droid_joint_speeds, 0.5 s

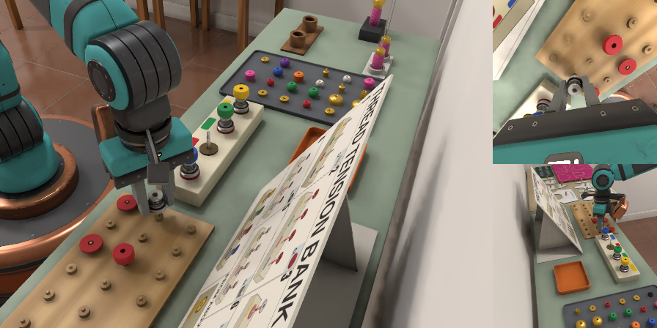R joints -1 4 107 0 69 -166, 682 10 46, 0 0 -100, -22 -98 0, 28. Camera 1079 -226 536, -50 54 -68, 72 70 2

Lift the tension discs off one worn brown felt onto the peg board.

[0.00, 0.01, 0.03, 0.00, -0.04, 0.00, 0.81]
